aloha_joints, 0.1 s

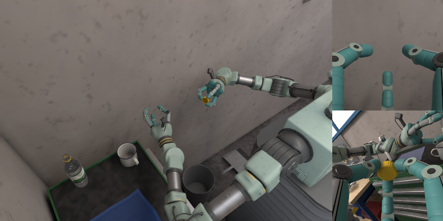R joints 56 9 -57 70 -57 79 -137, 464 150 213, -42 89 17, 39 35 -85, 25, tips 0 -20 146, 17 10 146, -19 11 146. L joints -8 71 -5 121 128 20 41, 538 387 216, 96 -25 10, -27 -88 39, 50, tips 0 33 147, 29 -17 147, -29 -17 146. Torso joints 471. Camera -119 718 1041, 57 -34 -75, -56 -83 -4
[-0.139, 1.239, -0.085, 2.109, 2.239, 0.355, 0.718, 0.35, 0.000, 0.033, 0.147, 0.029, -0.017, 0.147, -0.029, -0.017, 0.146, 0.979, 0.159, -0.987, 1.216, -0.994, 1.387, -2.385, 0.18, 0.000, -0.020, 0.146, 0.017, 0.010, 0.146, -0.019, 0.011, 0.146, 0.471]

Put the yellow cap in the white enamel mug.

[-0.089, 1.263, -0.111, 2.129, 2.221, 0.145, 0.770, 0.35, 0.000, 0.033, 0.147, 0.028, -0.017, 0.147, -0.029, -0.017, 0.147, 0.979, 0.159, -0.987, 1.216, -0.994, 1.387, -2.385, 0.07, -0.002, -0.003, 0.138, -0.001, 0.000, 0.136, 0.004, -0.003, 0.132, 0.471]
